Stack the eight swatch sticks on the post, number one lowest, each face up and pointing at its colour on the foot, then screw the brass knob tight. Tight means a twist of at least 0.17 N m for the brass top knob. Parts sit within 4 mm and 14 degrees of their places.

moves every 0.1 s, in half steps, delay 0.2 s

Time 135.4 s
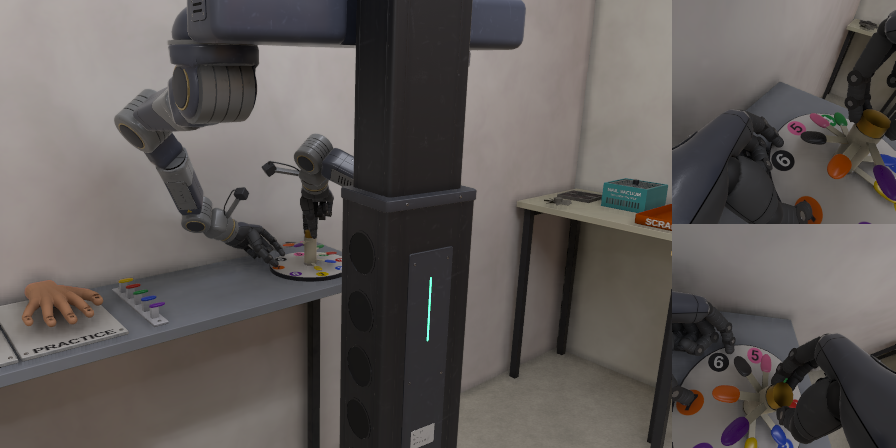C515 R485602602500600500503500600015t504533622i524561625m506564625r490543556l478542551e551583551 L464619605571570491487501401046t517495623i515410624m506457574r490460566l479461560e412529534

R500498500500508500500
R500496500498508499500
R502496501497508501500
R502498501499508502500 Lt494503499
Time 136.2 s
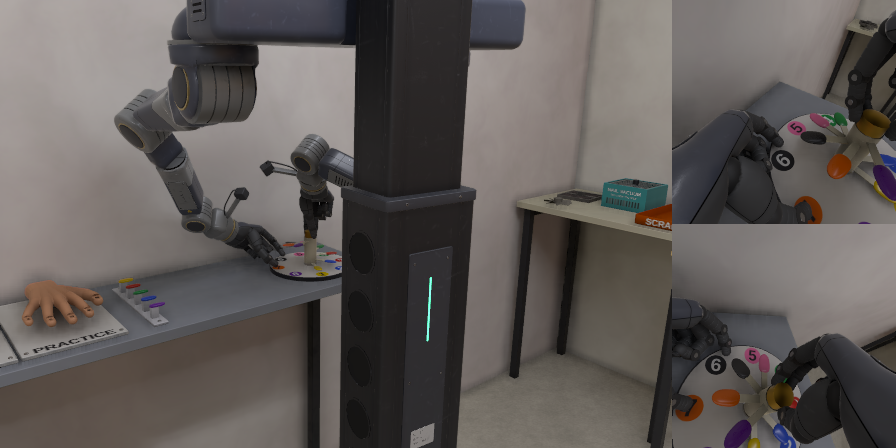C515 R485602602500600500510500600015t503533622i524561624m506565625r490543556l478542551e550583553 L464619605571570491487501401047t517495623i515410624m506457574r490460566l479461560e412529534

R503498499500506500500
hold
hold
R502496501t515523492i497488496m499487494
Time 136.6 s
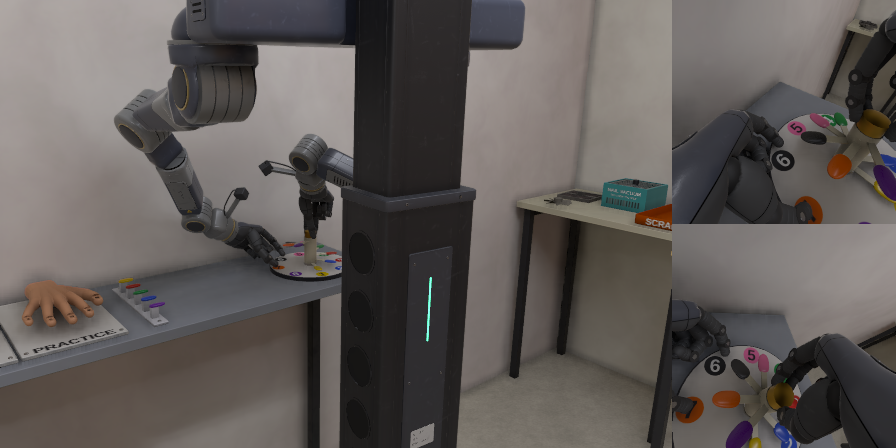C515 R485602602500600500512500599016t505532622i524561624m506565625r490543556l478542551e550583553 L464619605571570491487501401046t517495623i515410624m506457574r490460566l479461560e412529534

R503496502498496499500t501502500i500499500m500499500 Lt495502500i495498499
R504496501498466499500t500499500i500501500m500501500
R504496501498434499500t500498500i500503500m501503500e530510443
R503498499500416500500t501498500i500504500m500504500
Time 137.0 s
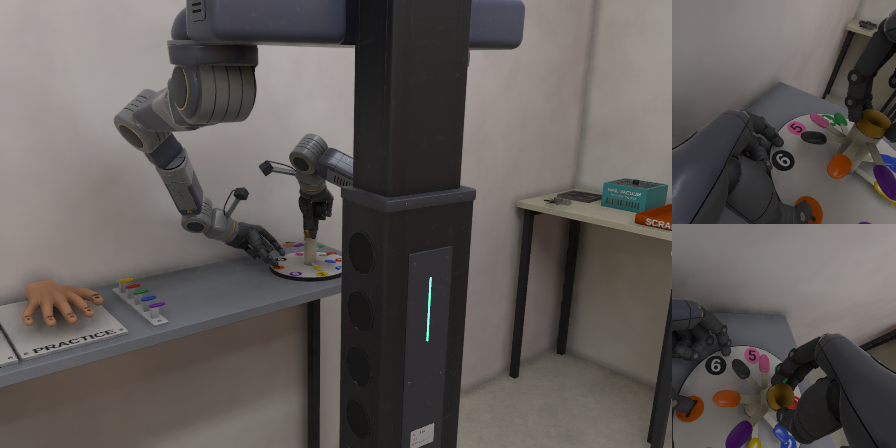C515 R485601603500600500501500600019t504530623i525562625m505565625r490543556l478542551e551583551 L464619605571570491487501401046t517495623i515410624m506457574r490460566l479461560e412529534

R501498498499412502500t502492500i500507500m500507500r500499502l500499501e520508446
R498498499501412503500t506492501i499509500m500505500l500499503 Lt495502500i496498500
R500498500502412501500t508494501i499507500m501502500r500498506l501498506e546488529
R500500500500412500500t507498501i499502500r500499504
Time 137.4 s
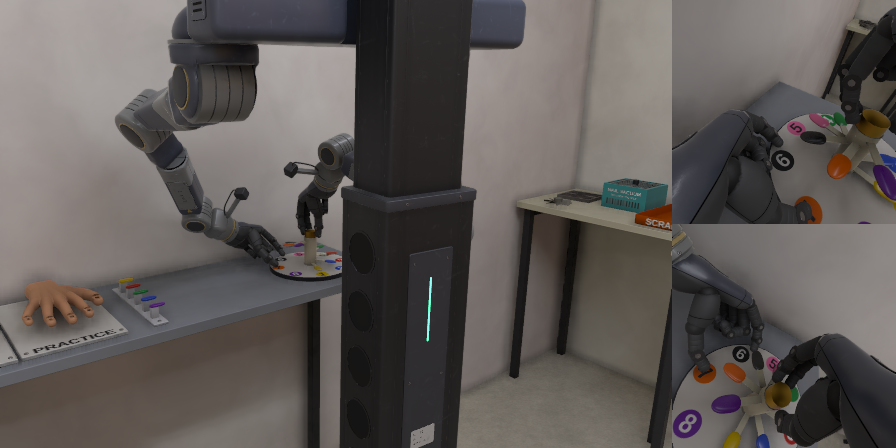C515 R485601603500600500435500576034t508522623i524571625m506572625r490542558l478540552e556585541 L464619605571570491487501401046t517495623i515410624m506457574r490460566l479461560e412529534

R500500500499418502500t505500501l501500503 Li496499500
R500500500499448502500r500500502l500500502
Rr500500502
Rr500500502l500500502
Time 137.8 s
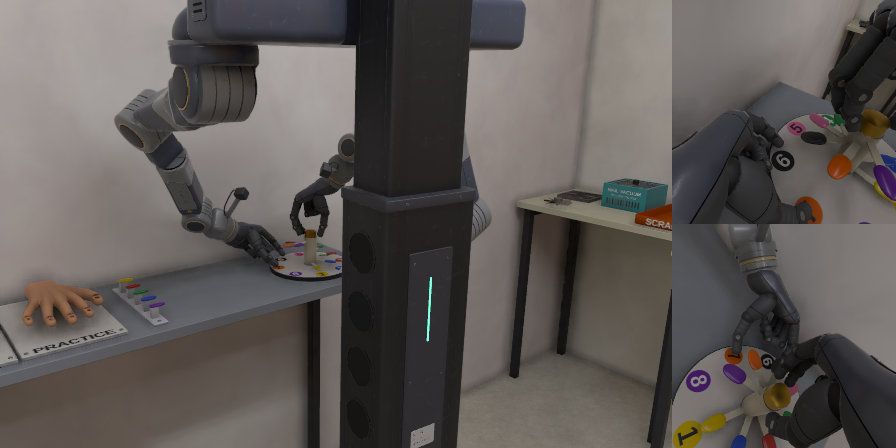C515 R485601603500600500407500537035t514522624i524572625m506571625r490541562l478540557e567579553 L464619606571570492487501401047t517495623i515411624m506457574r490460566l479461560e412529534

Rt501500500r500500502 Lt494502500
Rt501504500i500497500m500496500r500499503l501500502 Li496498499
Rt501505500i500496500m500495500
R498502499
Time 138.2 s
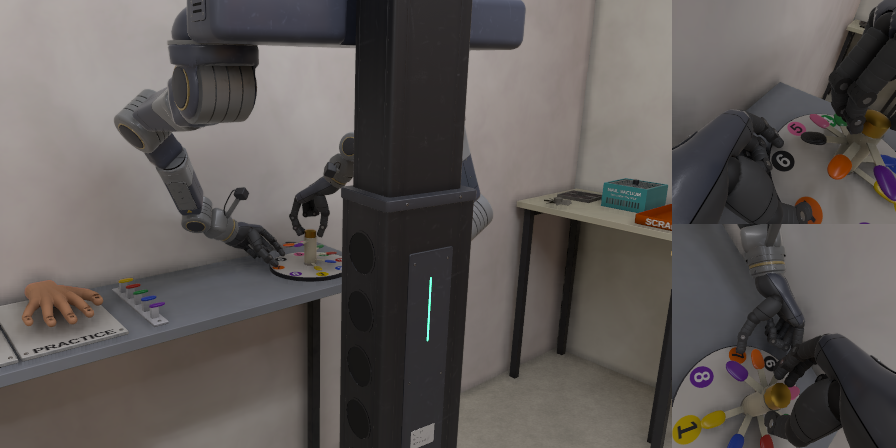C515 R485601603500600500407500537034t515522624i524571625m506571625r490541565l478540559e567579553 L464619606571570492487501401046t517495623i515411624m506457574r490460566l479461560e412530534

Rt500504500i500496500m500495500 Lt494503500
Rt500501500i500496500m500495500
R501500498t500499500m500495500 Lt495503500
R501500498500506500500i500496500m500501500
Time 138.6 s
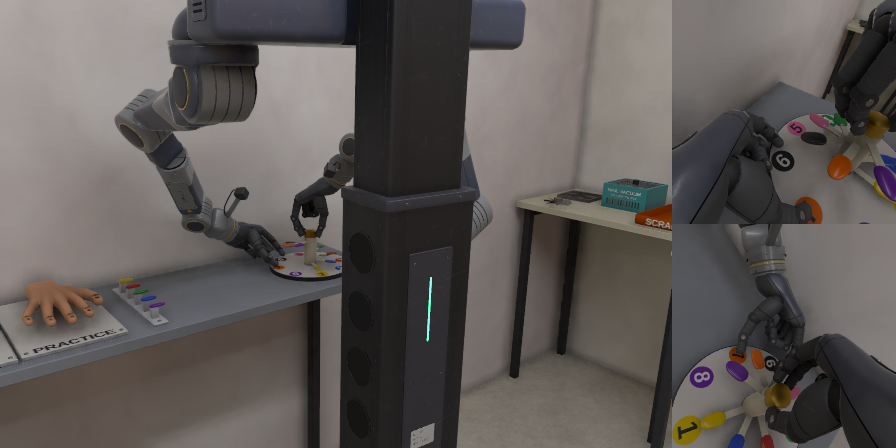C515 R485601603500600500407500537025t515526625i524566625m506565625r490540566l479539560e567579553 L464619606571570491487501401046t517495624i515411624m506457574r490460566l479461560e412529534

R501502498500542500500m500501500 Lt495504499
R501502498500580500500t501517496i499494498m499492497r500500499l500500499
R498498499500598500500t503532488i498487495m499483493r500500497l500500497
R500500500501602498500t505542480i497481492m499476489
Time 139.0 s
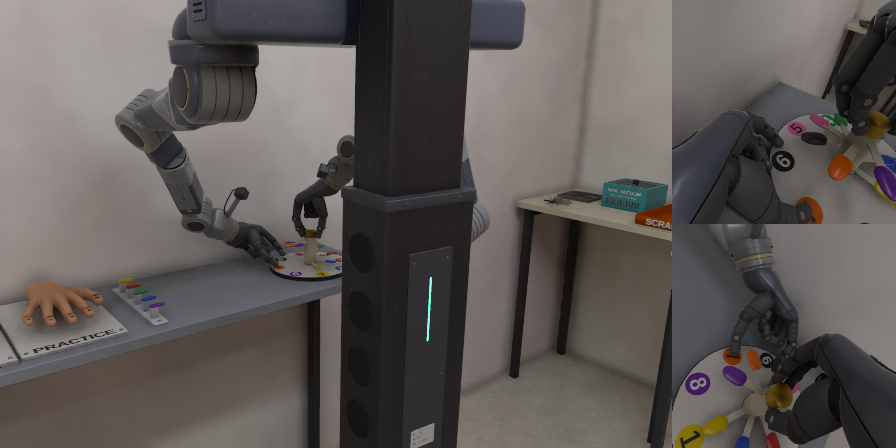C515 R485602602500600499429500570021t514529624i524562625m506566626r490540566l479539559e561583544 L464619606571570491487501401047t517495623i515411624m506457574r490460566l479461560e412529534

R503500502501600498500t507536483i497484494m499478489r500500497 Li496498500
R502500504501594498500t512539481i496484494m497475488r500500497l501501498
R503498502501562498500t516538481l501501498
R507498505499526497500t521538481i497486494m497474487r500500497l501501498 Lt495503500
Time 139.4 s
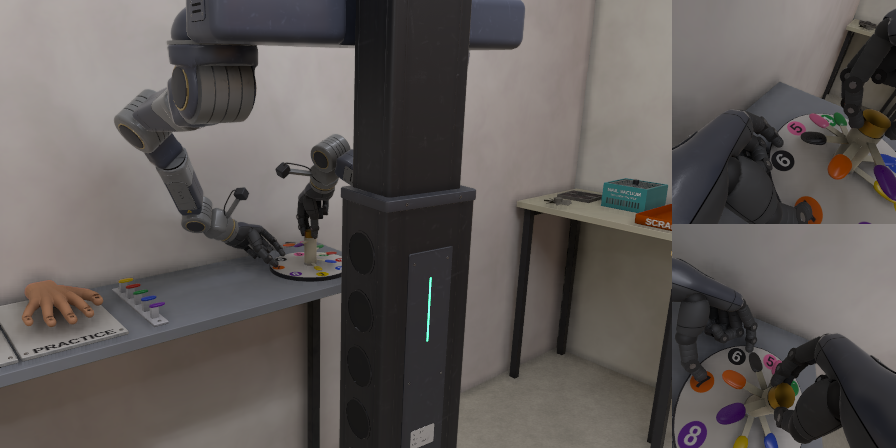C515 R483602602500600500489499599016t502532622i523558624m504566625r490540562l479540556e553585545 L464619606571570492487501401047t517495623i515411624m506457574r490460566l479461560e412530534

R509498504498508499500t523539481r500500497l500500498
hold
Rt520538480i496485493r500501497l500500498
Rt517532486i496487494m499479490r500501498
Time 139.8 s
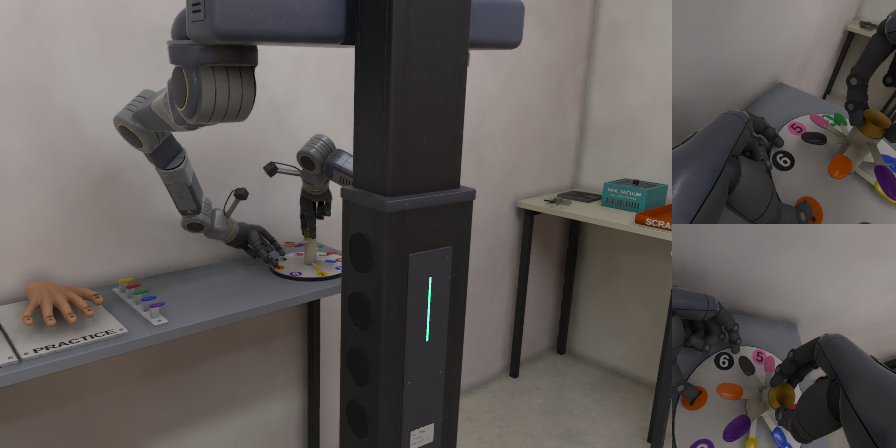C515 R484602602500600500495500600016t507531623i525559624m506566626r490540559l479540554e552584548 L464619606571570492487501401046t517495623i515411624m506457574r490460566l479461560e412530534

R503496502t506513497i498495498m499492497r500501500l501500500 Lt495502500
R505496503500498500500t499500500i500501500m500501500r500499502l500500501e505496506
R508496503498464499500t500498500i500502500m501502500e517502475 Lt494502500
R506498502498424499500t501497500i500503500m501503500e520508443
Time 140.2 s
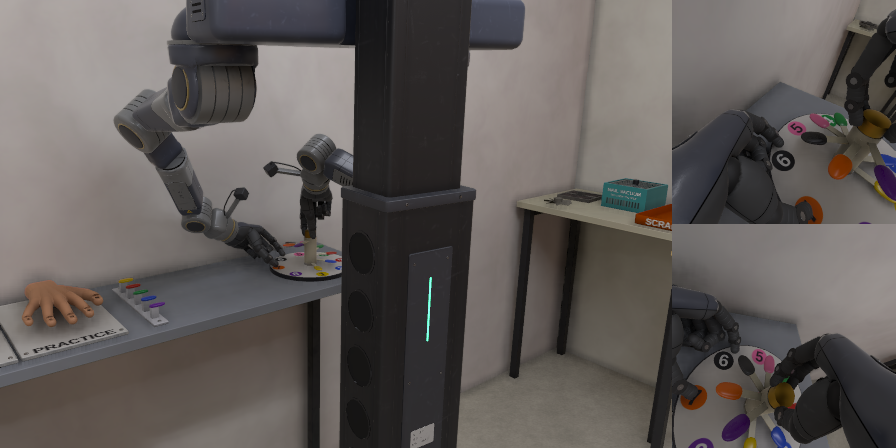C515 R484601602500600500494500600018t506530623i526560624m505566626r490540558l479540553e552584549 L464619605571570492487501401046t518495623i515411624m506457574r490460566l479461560e412529534

R503498502499404502500t501497500i500503500m500504500
R502496501501396503500t504491500i499508500m500506499r500500502l501499502e537494499 Lt493503500i495498499
R500498500501392503500t506493501i498509500m500503499r500501504l501499504
R500500500502396501500t506496501i497507501m501501500l500499504 Lt493504500
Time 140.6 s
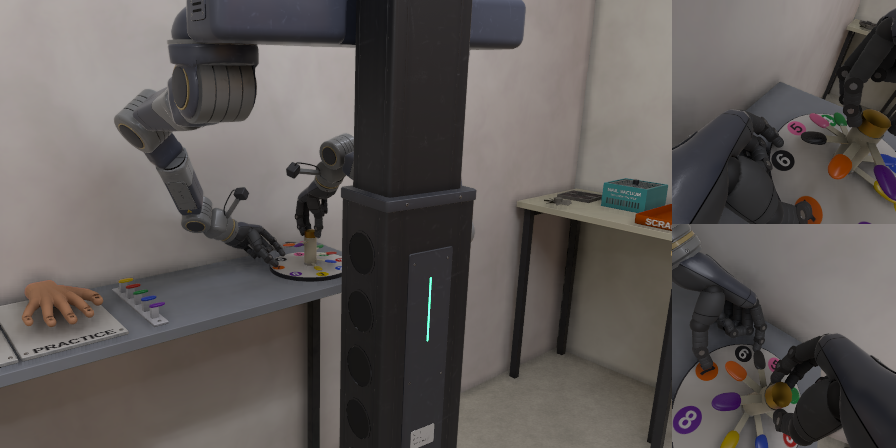C515 R485601603501600499435501576028t507526623i526566625m506571626r490539560l478540554e558584542 L464619605571570491487501401046t517494624i515410624m506457574r490460566l479461560e412529534

R500498500501430503500t504500501i498502501r500501503l500500504
R500498500499470502500t503501500r500500502l500500502 Lt494504499i496498499
Rt502501500r500500502
hold
